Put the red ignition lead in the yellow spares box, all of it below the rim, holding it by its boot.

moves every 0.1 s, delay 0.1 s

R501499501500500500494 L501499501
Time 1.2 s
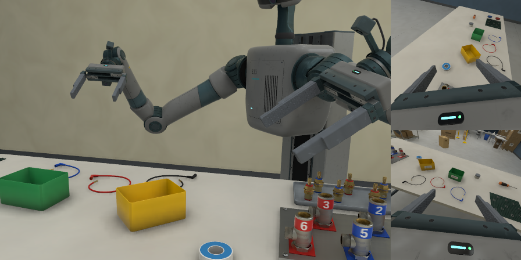C512 R418531528492549413400494506128e459566623 L537532390418557496481479596128e659545409

R502501495501500500500
R504505485504499500488
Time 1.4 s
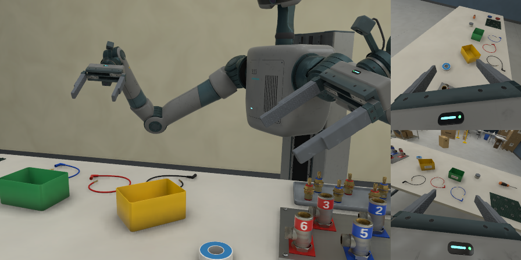C512 R418531528492549413400495506122e459566623 L537532390418557496481479596128e659545409

R508510471507498500500
R511515458511497500490 L500499501
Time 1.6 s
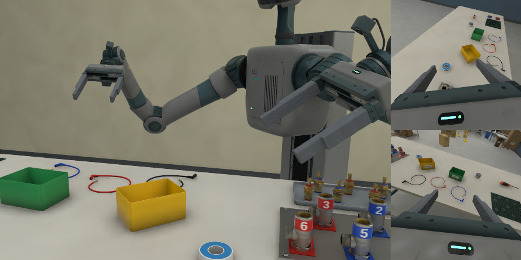C512 R419533523493552415400494504111e458564619 L537532390418557496481479596128e659545409

R513518449512496499500e486487457
R513519445513496499492e487486451
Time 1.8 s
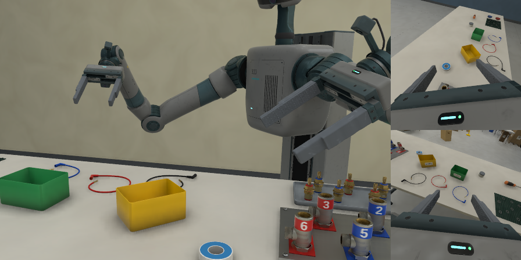C512 R421536514495558419400495502101e455562613 L537532390418557496481479596128e658545409

R514519443512496499500e490487448
R514520443511497500490e493487449
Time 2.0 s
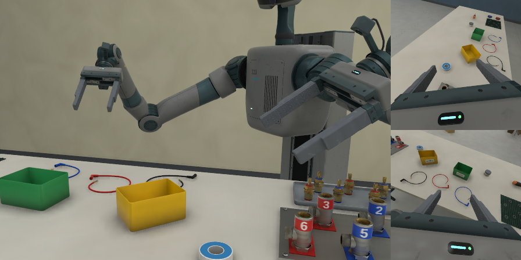C512 R423539507498563422400495499093e454561608 L537532390418557496481479596128e658545409

R514521444511497500500e496488449
R514523445511497500486e498488449
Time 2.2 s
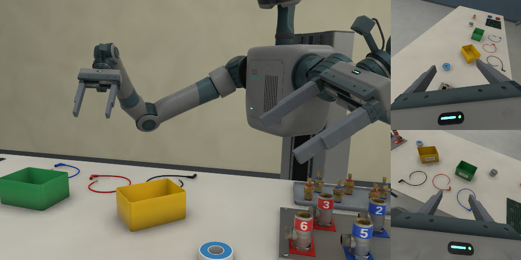C512 R426543494500570428400496496083e452558595 L537532390418557496481479596128e658545409

R513525446513497500500e500485447
R513529448515496500485
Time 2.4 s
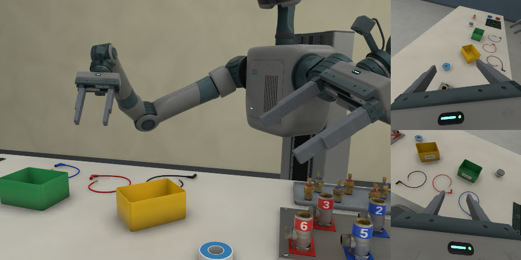C512 R428548484501575434400497494069e452555586 L537532390418557496481479596128e658545409

R511532457516496500500
R509536469517495500494
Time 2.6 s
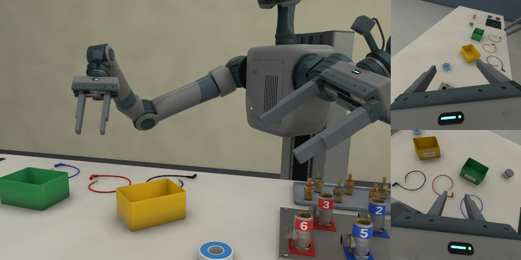C512 R430552477503580439400497492054e452553581 L537532390418557496481479596128e658545409

R506538480515496500500
R504540487513496500500
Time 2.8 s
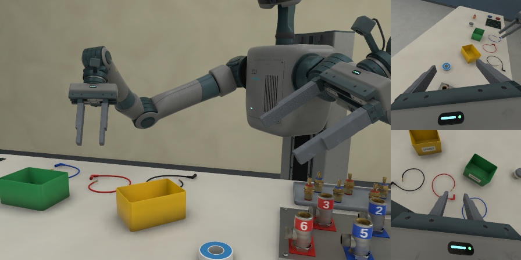C512 R431558471505585448401499488048e453550573 L537533390418557496481479596128e658545409

R502537491508498500500
R502531493e508511489
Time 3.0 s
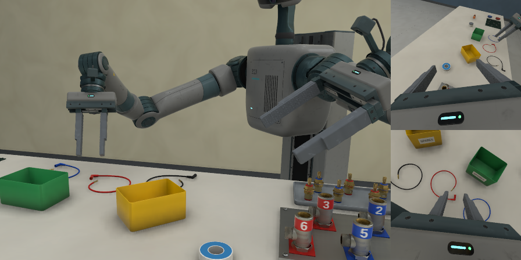C512 R432566469506589455401500486048e454549569 L537532390418557496481479596128e658545409

R501520496
hold
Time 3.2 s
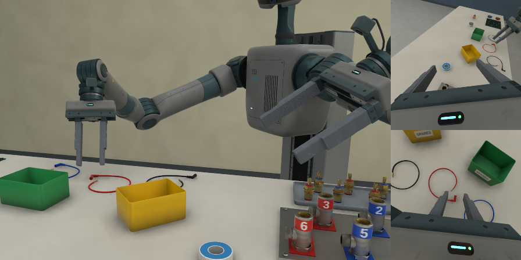C512 R432571467506590457401500485048e455550567 L537532390418557496481479596128e658545409

hold
R501499501
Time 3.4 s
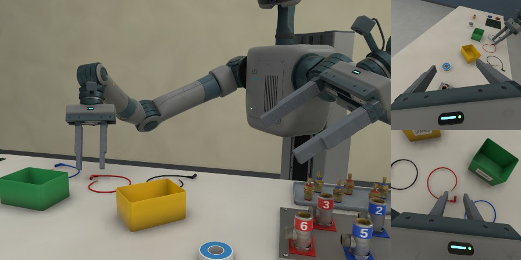C512 R432573467506590457401500486048e456552566 L537532390418557496481479596128e658545409

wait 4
R501498502
R501498503
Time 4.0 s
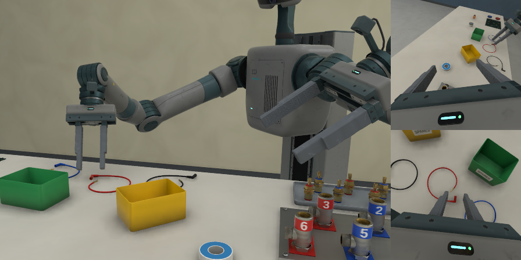C512 R432573467506590457401500486048e456552566 L537532390418557496481479596128e658545409

hold
hold
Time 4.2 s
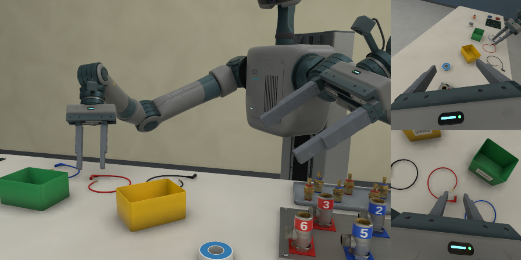C512 R432573467506590457401500486048e456552567 L537532390418557496481479596128e658545409

hold
R500499501500500500495
R500501500500499500500
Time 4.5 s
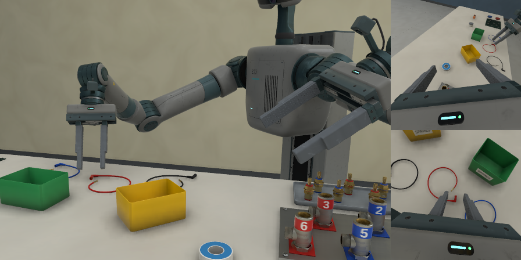C512 R432573468506590457401500486048e456552567 L537532390418557496481479596128e658545409

R501503500500499500493
R501505500500498500500
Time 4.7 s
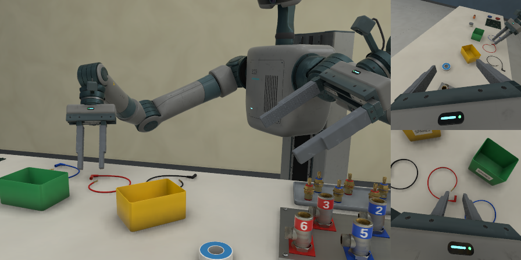C512 R432573467506590457401500485037e456552567 L537532390418557496481479596128e658545409

R501506500500498500495
R500505500
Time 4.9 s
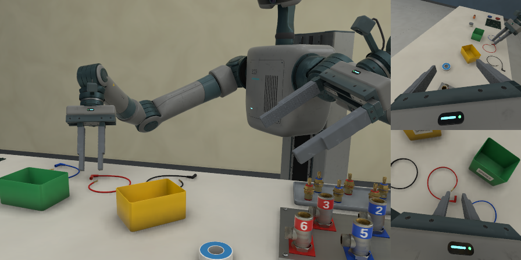C512 R432574467507590457401500485037e456552567 L537532390418557496481479596128e658545409

R501505500500499500500
R501505501500499500500
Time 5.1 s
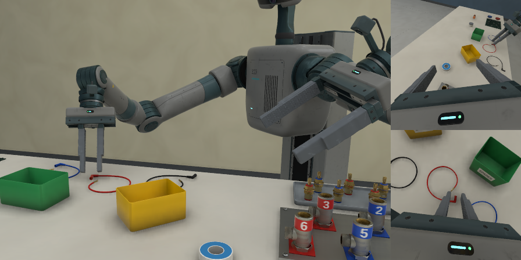C512 R432575467507590457401500483032e456553567 L537532390418557496481479596128e658545409

R501506501
R500505501
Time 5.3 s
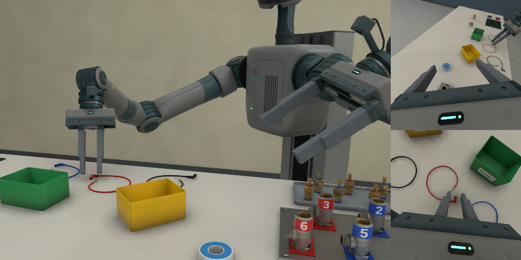C512 R433576467508590457402500483032e456553567 L537532390418557496481479596128e658545409

R500505501
R500504502
